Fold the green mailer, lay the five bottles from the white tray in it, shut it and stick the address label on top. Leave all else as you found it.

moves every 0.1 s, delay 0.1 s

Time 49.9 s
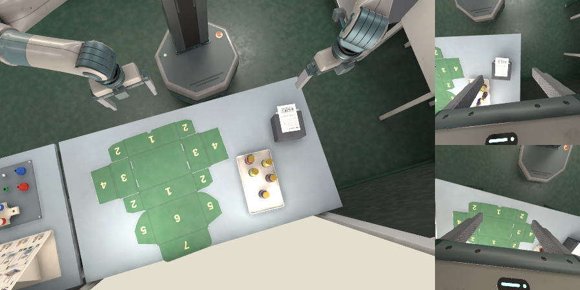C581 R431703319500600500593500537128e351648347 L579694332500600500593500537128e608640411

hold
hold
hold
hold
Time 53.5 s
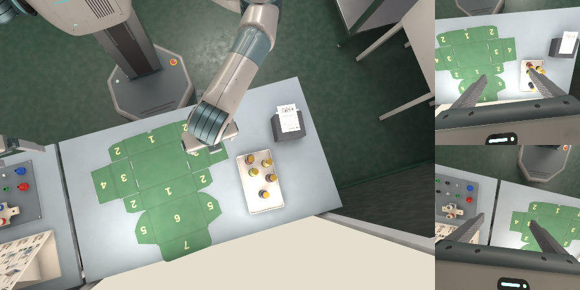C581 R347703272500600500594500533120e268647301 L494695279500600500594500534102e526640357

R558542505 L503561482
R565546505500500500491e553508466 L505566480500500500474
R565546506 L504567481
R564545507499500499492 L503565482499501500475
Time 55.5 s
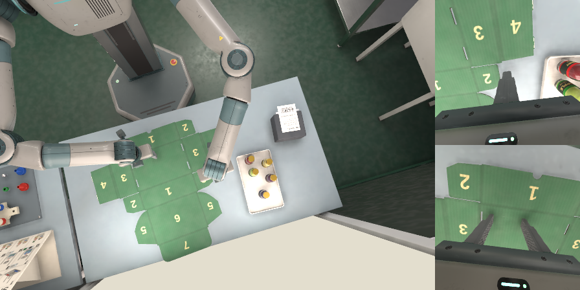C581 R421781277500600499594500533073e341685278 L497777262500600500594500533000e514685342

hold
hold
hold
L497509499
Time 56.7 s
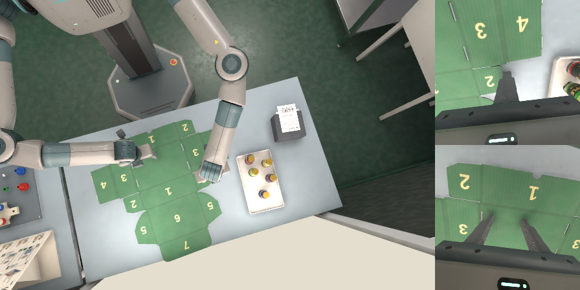C581 R421781277500600500594500533073e341685278 L494782261500600500594500533000e510688340

L494484498499500502500
L490474497497500509500
L485470496494501517500
R499512501500500500500 L479472494491501525500
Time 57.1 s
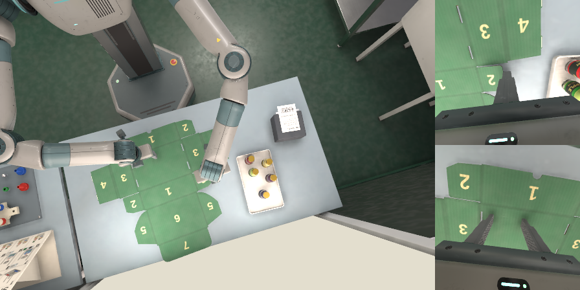C581 R421781277500600500594500533073e341685278 L492775260493600497594508533000e514686342

L474477492490501529500
L470482491490500528500
L467488489491500524500
L469493488494500516500
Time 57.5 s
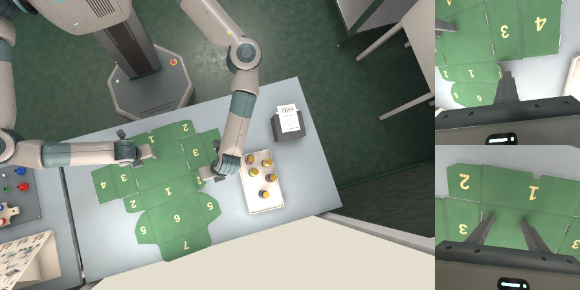C581 R421781277500600500594500533073e341685278 L483769257462592487587540530000e520691349

L469501489
L468508489500500501500
L470513490501500497500
L471515490502500495500e476501480
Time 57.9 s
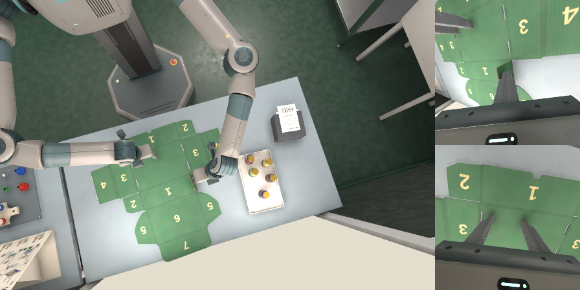C581 R421781277500600500594500533073e341685278 L472770253457589485584545529000e516694346

L472516490502500495500e475501481
L474519491501500496500e475505481
L477520492
L485516495
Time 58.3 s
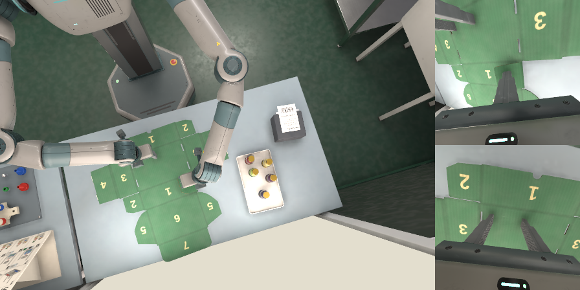C581 R421781277500600500594500533073e341685278 L463777250461591487586541530000e508695340

L493504499500500499500
L502481508502500495500
L509459519504500490500
L513452535505500487500
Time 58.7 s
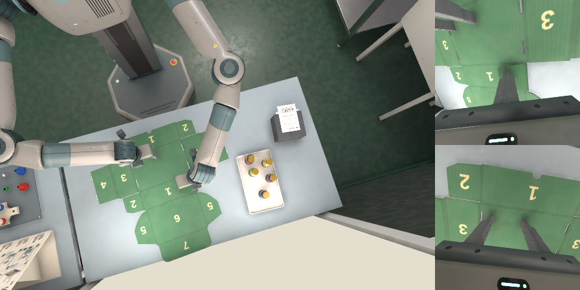C581 R421781277500600500594500533073e341685278 L463773252466593488588536530000e509691340

L514460551505500486500
L515478563505500487500
L515493569505500488500
L515505572505500490500e531486530
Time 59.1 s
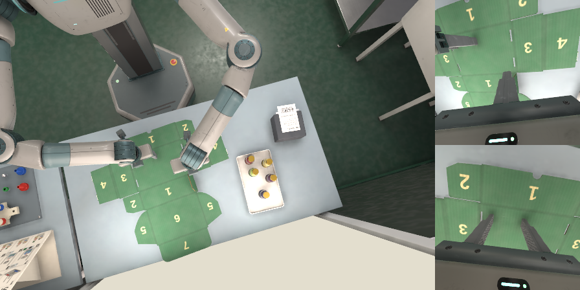C581 R421781277500600500594500533073e341685278 L468762271482598493593519532000e522679348

L515512572505500491500
L517519571505500491500
L520525568504500492500
L522531564504500492500
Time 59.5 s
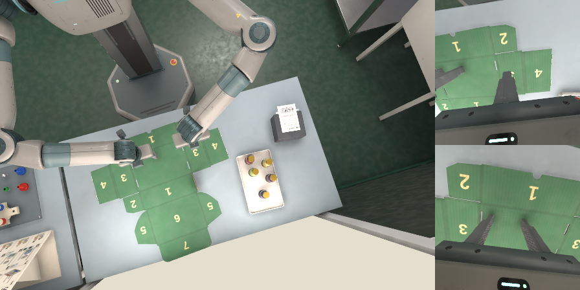C581 R421781277500600500594500533073e341685278 L474768296493600497594507533000e532677359

L522533558504500493500
L515524540
L507513521
hold
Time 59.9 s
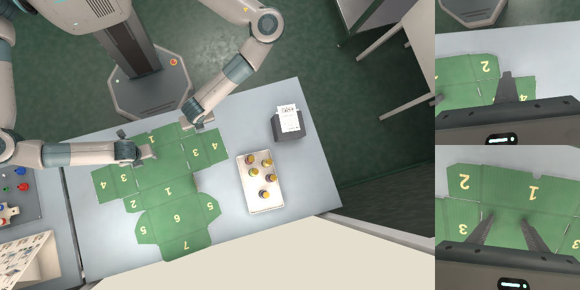C581 R421781277500600500594500533073e341685278 L480777311499600499594501533000e537680367

hold
hold
L496509497500501499500
L493518495
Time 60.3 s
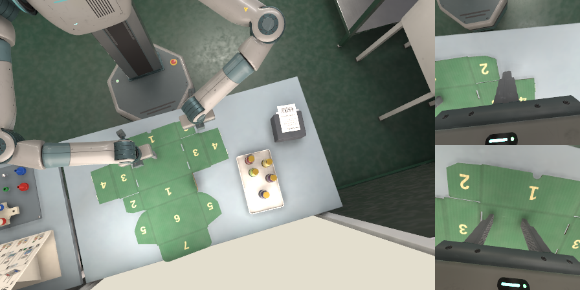C581 R421781277500600500594500533073e341685278 L479778311500600500595500533000e537681367

L492519495
L493512496
L493505497
L491503496
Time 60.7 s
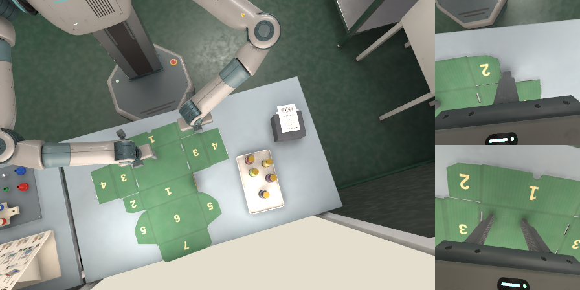C581 R421781277500600500594500533073e341685278 L478782310501600500595499532000e535684364

L490503496
L492502497500500501500
L493494498e498495496
L493484498499500502500e501489499
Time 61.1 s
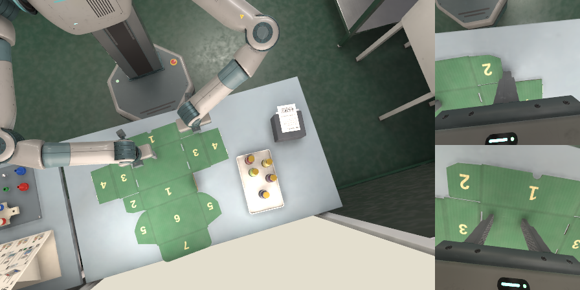C581 R421781277500600500594500533073e341685278 L476782310501600501595499532000e533684363

L489475496497500509500
L484471494494500517500
L478473493491500526500
L473476491489500530500
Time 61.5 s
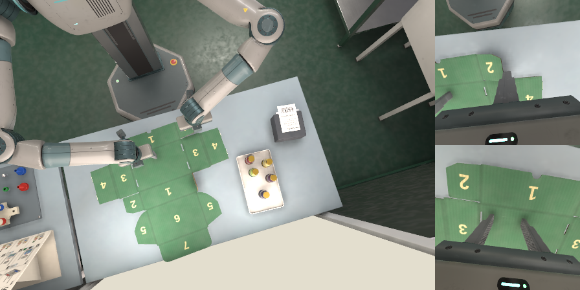C581 R421781276500600500594500533071e341685278 L474773309486599496594514532000e538681370

L469481489489500529500
L466487488491500525500
L468494487494500516500
L469501488
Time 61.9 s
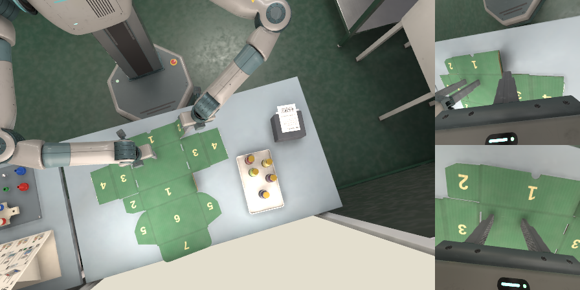C581 R421781276500600500594500533072e341685278 L463768305458590486585544529000e542686378

L468508489499500501500e486506475
L469513490501500497500
L470515490501500495500
L472516490502500495500
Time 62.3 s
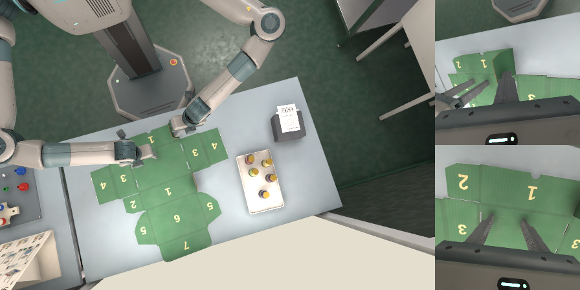C581 R421781276500600500594500533072e341685278 L452772301459590486585543529000e537688369

L474519491
L477521492
L484516495500500499500
L494504497500500499500
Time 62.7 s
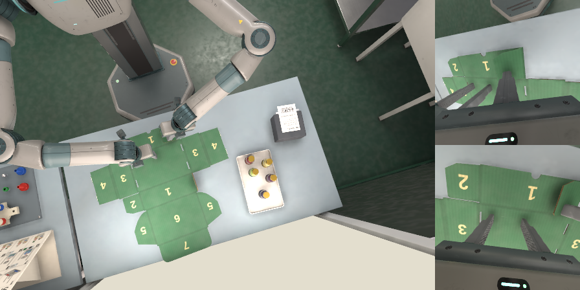C581 R421781276500600500594500533072e341685278 L445778299462591487587540529000e531692361

L508479494502500494500
L522457490504500489500
L539451484505500485500
L554460482506500484500
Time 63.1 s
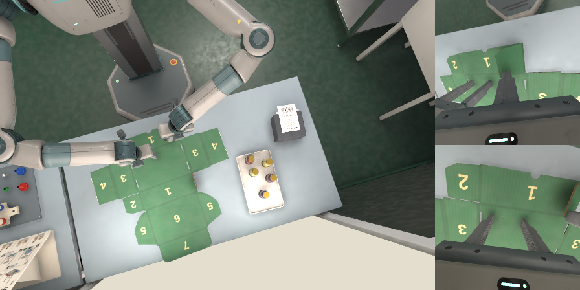C581 R421781276500600500594500533072e341685278 L451768296472595490590530530000e530683358

L567478484505500486500e503470499
L575493489505500488500
L579505496504500489500
L580510502504500489500
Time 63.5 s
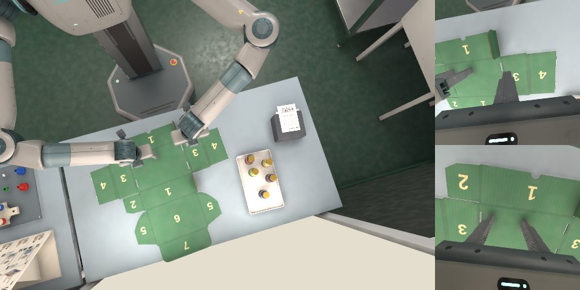C581 R421781276500600500594500533072e341685278 L475763291487599496594514532000e533675360

L578514510503500490500
L574519517503500491500e516500525
L565529520502500493500
L553537518502500494500
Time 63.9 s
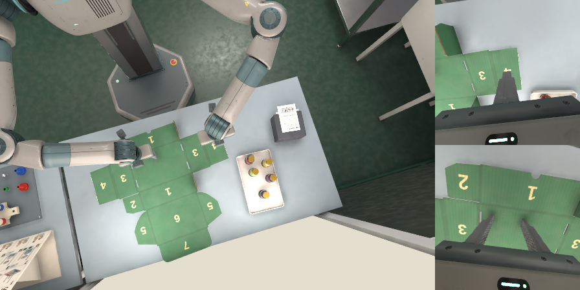C581 R421781276500600500594500533072e341685278 L501770295497600499595503532000e538675369

L533530512
hold
hold
hold
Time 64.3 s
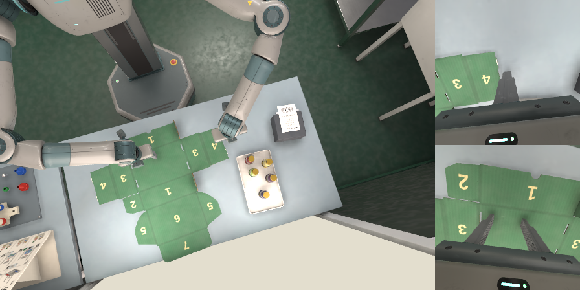C581 R421781276500600500594500533072e341685278 L510777298500600500595500532000e540678371

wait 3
L499500499
hold
L499500499
hold
hold
L497508500
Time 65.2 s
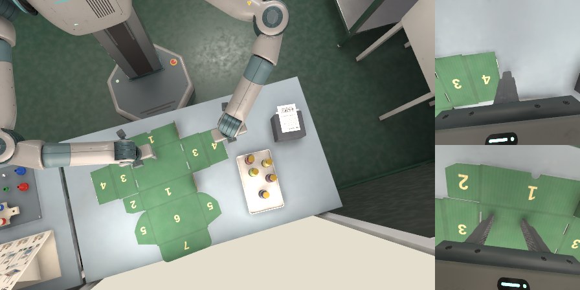C581 R421781276500600500594500533072e341685278 L510777298500600500595500532000e540678371

L495516500500499500500
L494517499
L494511498
L492504497
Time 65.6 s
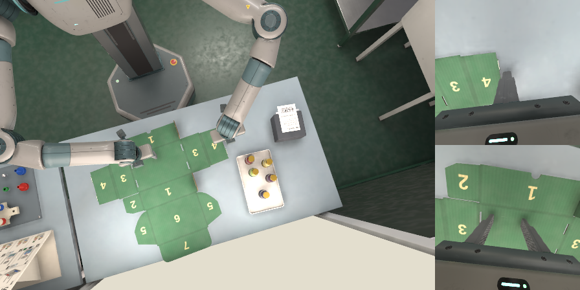C581 R421781276500600500594500533072e341685278 L508782298500600500594500533000e539681370

L490501497
hold
L494500498
L496495499
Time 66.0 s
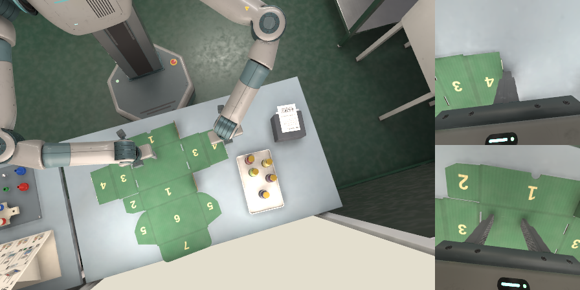C581 R421781276500600500594500533072e341685278 L507782297501600500594499533000e538681369

L496490499
L495484499
L494482498
L492482498
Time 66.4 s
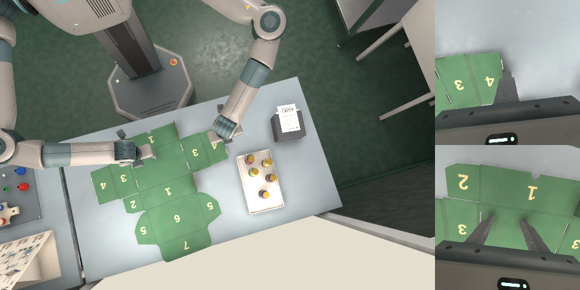C581 R421781276500600500594500533072e341685278 L506778297501600500594499533000e538679369

L491481497
L486478495
L481474494
L475473491
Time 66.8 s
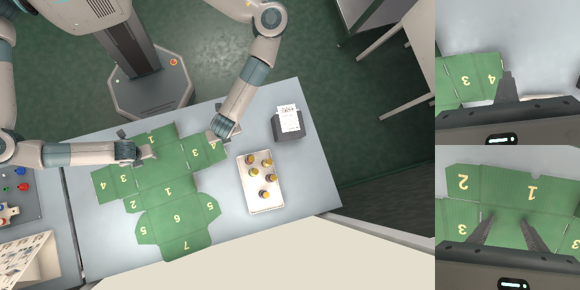C581 R421781276500600500594500533072e341685278 L503771296501600500594499533000e538676368

L472475490499501502500
L466482488497501507500e494494490
L463491487496500512500
L462503487495500515500
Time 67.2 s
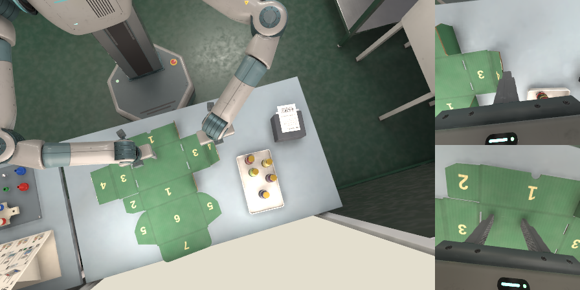C581 R421781276500600500594500533072e341685278 L494763293495600498594505533000e536672365

L466516488494500517500
L479523492493500517500
L493528497493500518500
L503531502493500518500
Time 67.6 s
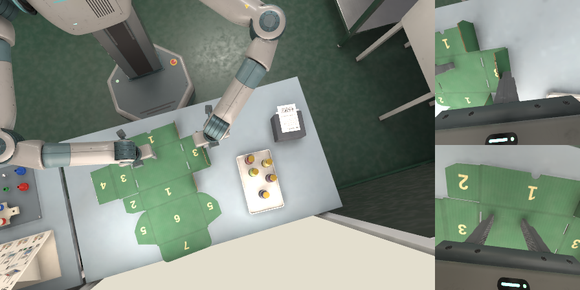C581 R421781276500600500594500533072e341685278 L485770290476597492591526532000e538681369

L506529502494500517500
L501511501495500512500
L494490498497500506515
L487475496499500502500
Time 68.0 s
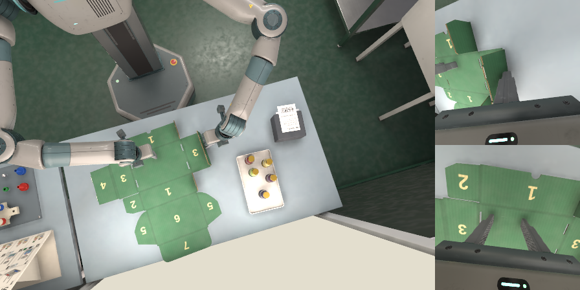C581 R421781276500600500594500533072e341685278 L487775290461591486586542530013e541688376

L482470494500500500521
L478472492
L474475491500501500506e494487484
L471480490
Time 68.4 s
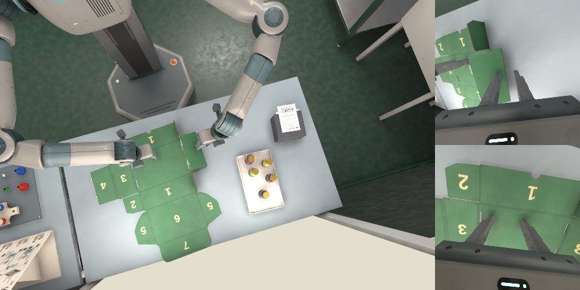C581 R421781276500600500594500533072e341685278 L480765288460591486586542530039e540684373

L468485489500500500495
L462489487499500503500
L459493485499500505493
L462497487
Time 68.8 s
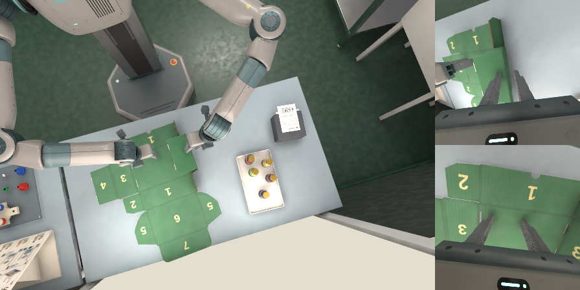C581 R421781276500600500594500533072e341685278 L468761284458589485585545529031e536683367

L470501489
L477503492500500501500
L482504494
L488503496
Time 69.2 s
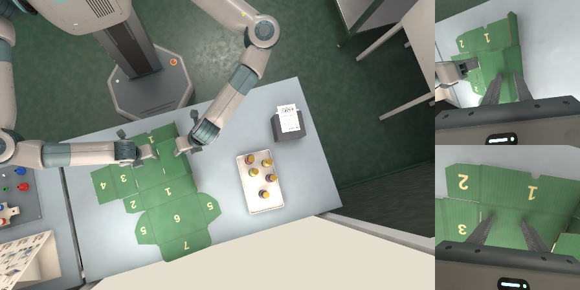C581 R421781276500600500594500533072e341685278 L459761281456588485584547529031e533684362

hold
hold
L499500500
hold
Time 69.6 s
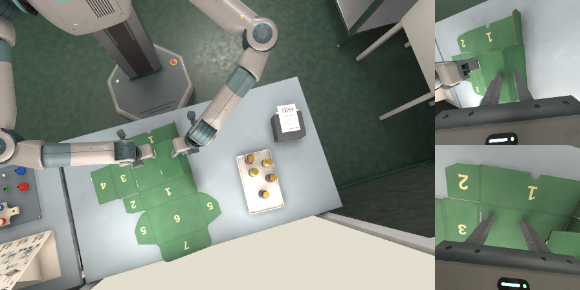C581 R421781276500600500594500533072e341685278 L458761280456588485583547529031e532685361

L500498501500500498491
L508485504504501488500e494474487
L517470507508501477484e486453475
Re501507501 L517456506511500469500e473438462
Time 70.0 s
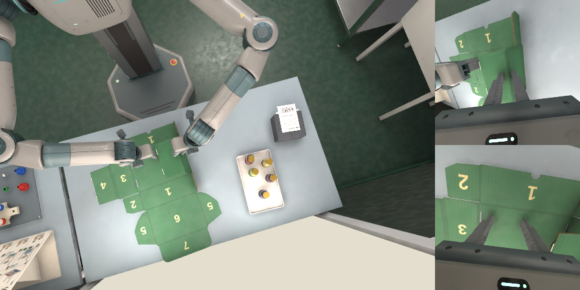C581 R421781276500600500594500533072e341685278 L460757282466593488588536530005e530678357

R497508500500500500495 L510448504512499467495
R490493494 L498443502509499473500
R480477485500500500476 L485443502506500483500
R472469470 L465460502503500491500
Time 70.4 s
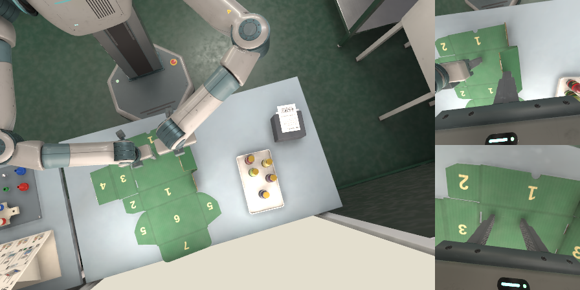C581 R418780274500600500594500533047e338683277 L461739282497600499594503533000e519658346

R469469459500500500480 L447482502
R468478450 L440509500e461504468
R468484445500500500482 L445529498e461515469
R469488443 L463548498
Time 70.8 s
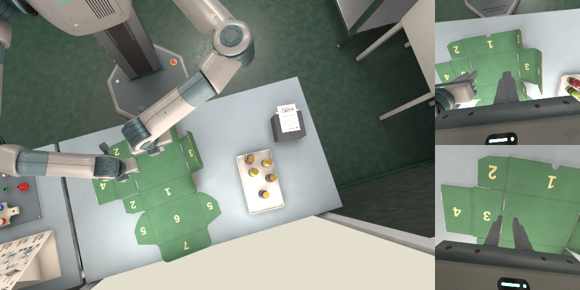C581 R408771258500600500594500533008e329677277 L443738282501600500594499533000e506656336

R470491443500500500492 L481560500500500501510
R473495443 L495567502500500501508
R477502443 L502568503500500501540
R483517448 L510568505
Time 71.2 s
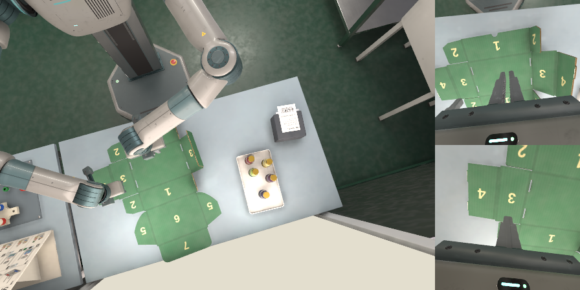C581 R398769238500600501594499533000e325678277 L438761282501600501594499533020e502669332

R489528456 L516564507499500500540
R494525473 L518551508499500500523
R498514488 L514535507e504521505
L508524505e500514502
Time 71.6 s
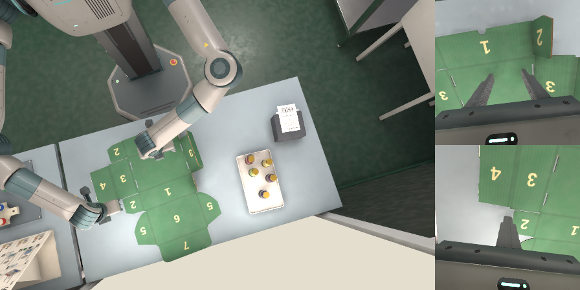C581 R394777226500600501594499533000e331684277 L443780284500600501594499533072e504681334

L503518503
L502514502
hold
hold
